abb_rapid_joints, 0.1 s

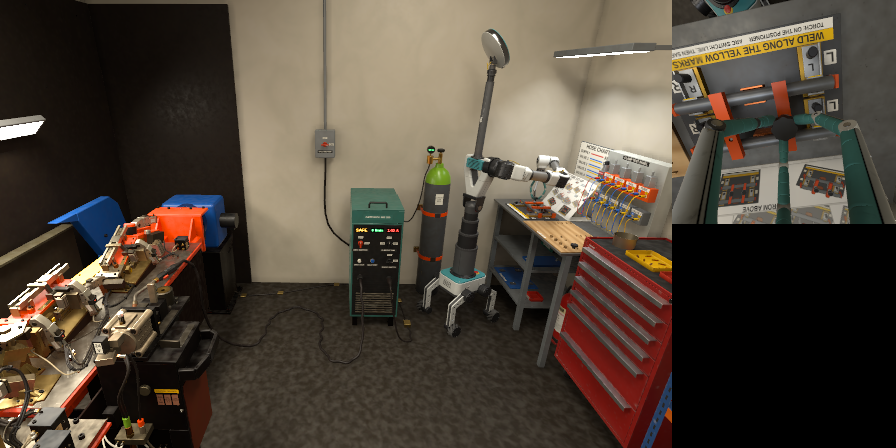R joints 80 29 -72 80 -103 100 -153, 586 -77 946, 0 0 -100, 93 37 0, 31, tips 0 -21 198, 19 11 199, -20 11 199. Torso joints 362. Base. Camera -2081 -1892 1830, 43 83 -36, 89 -46 0
MoveAbsJ [79.8,28.6,-72.2,79.8,-103.0,99.8,-153.4], vmax, fine, tool0;
g_MoveTo 31.5;
Set_thumb [0.0,-21.0,198.3];
Set_index [19.3,11.4,198.5];
Set_middle [-20.2,11.0,198.8];
Set_torso [362.2];
Set_base [0.0,0.0,0.0];

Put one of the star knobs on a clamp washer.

MoveAbsJ [79.6,28.2,-72.4,79.2,-103.2,99.6,-153.6], vmax, fine, tool0;
g_MoveTo 30.9;
Set_thumb [0.0,10.3,187.2];
Set_index [-23.5,-14.8,175.5];
Set_middle [25.0,-11.6,175.9];
Set_base [0.1,-0.2,0.0];
